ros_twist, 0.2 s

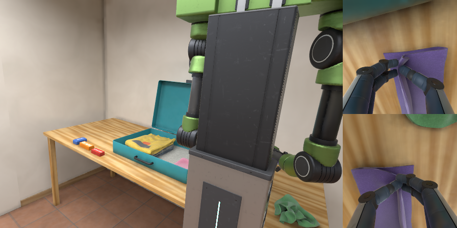R 403 -35 39, -4 0 -100, -100 2 4, 0, tips 0 -3 141, 12 1 142, -12 9 144. L 411 193 39, -3 1 -100, 95 -30 -3, 0, tips 0 7 141, 12 -11 144, -12 -9 144. Base. Camera -706 -159 636, 80 55 -23, 57 -82 6

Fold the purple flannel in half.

right_twist: {linear: {x: -0.008, y: 0.000, z: -0.004}, angular: {x: 0.00, y: 0.00, z: 0.00}}
right_gripper: {position: 0.000}
right_thumb: {thumb_x: 0.000, thumb_y: -0.027, thumb_z: 0.026}
right_index: {index_x: 0.000, index_y: 0.027, index_z: 0.016}
right_middle: {middle_x: 0.000, middle_y: 0.025, middle_z: 0.018}
left_twist: {linear: {x: -0.008, y: 0.000, z: -0.005}, angular: {x: 0.00, y: 0.00, z: 0.00}}
left_gripper: {position: 0.000}
left_thumb: {thumb_x: 0.000, thumb_y: 0.009, thumb_z: 0.011}
left_index: {index_x: 0.000, index_y: -0.011, index_z: 0.009}
left_middle: {middle_x: 0.000, middle_y: -0.010, middle_z: 0.005}
cmd_vel: {linear: {x: 0.000, y: 0.000}, angular: {z: 0.00}}
